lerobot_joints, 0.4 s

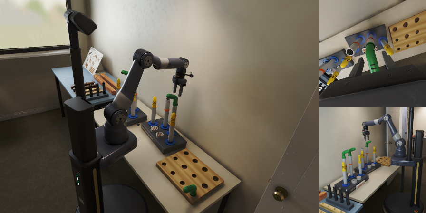R joints 12 35 62 0 86 8, 555 -102 439, -5 1 -100, -34 -94 0, 56. Torso joints 585. Base. Camera -616 -822 1085, 70 52 -49, 63 -77 8
{"j1.pos": 11.9, "j2.pos": 35.3, "j3.pos": 62.0, "j4.pos": 0.3, "j5.pos": 85.6, "j6.pos": 7.9, "grip.pos": 51, "t1.pos": 584.6, "forward.pos": 0.0, "left.pos": 0.0, "turn_left.pos": 0.0}

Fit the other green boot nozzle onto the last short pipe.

{"j1.pos": 21.9, "j2.pos": 32.3, "j3.pos": 67.9, "j4.pos": 0.0, "j5.pos": 81.8, "j6.pos": -2.8, "grip.pos": 51, "t1.pos": 584.6, "forward.pos": 0.1, "left.pos": 0.1, "turn_left.pos": 0.0}
